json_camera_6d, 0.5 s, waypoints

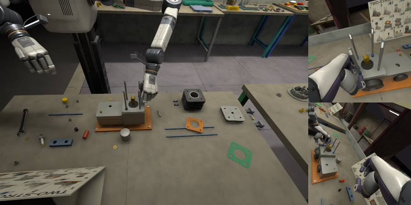R -382 -105 545, 15 79 59, 75 30 -59, 10, tips 18 30 106, 18 65 108, 6 44 74, -10 40 66, -22 39 59. L -71 -13 724, -45 69 57, -25 -71 66, 7, tips 18 -31 106, 18 -63 108, 6 -44 74, -10 -40 66, -22 -39 59. Base. Camera 626, 5 -69 -72
{"right": {"position": [-0.382, -0.105, 0.545], "rotation": [0.646, -0.533, 0.546, 0.747, 0.298, -0.594], "gripper": 0.010, "thumb": [0.018, 0.030, 0.106], "index": [0.018, 0.065, 0.108], "middle": [0.006, 0.044, 0.074], "ring": [-0.010, 0.040, 0.066], "little": [-0.022, 0.039, 0.059]}, "left": {"position": [-0.071, -0.013, 0.724], "rotation": [-0.856, -0.154, -0.493, -0.252, -0.709, 0.659], "gripper": 0.007, "thumb": [0.018, -0.031, 0.106], "index": [0.018, -0.063, 0.108], "middle": [0.006, -0.044, 0.074], "ring": [-0.010, -0.040, 0.066], "little": [-0.022, -0.039, 0.059]}, "base": [0.000, 0.000, 0.000]}

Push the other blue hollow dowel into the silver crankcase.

{"right": {"position": [-0.382, -0.105, 0.546], "rotation": [0.646, -0.533, 0.546, 0.747, 0.298, -0.594], "gripper": 0.009, "thumb": [0.018, 0.030, 0.106], "index": [0.018, 0.064, 0.108], "middle": [0.006, 0.044, 0.074], "ring": [-0.010, 0.040, 0.066], "little": [-0.022, 0.040, 0.059]}, "left": {"position": [-0.072, -0.012, 0.725], "rotation": [-0.857, -0.153, -0.493, -0.254, -0.705, 0.662], "gripper": 0.000, "thumb": [0.017, -0.036, 0.106], "index": [0.018, -0.058, 0.108], "middle": [0.006, -0.044, 0.074], "ring": [-0.010, -0.040, 0.066], "little": [-0.021, -0.039, 0.059]}, "base": [0.000, 0.001, 0.000]}
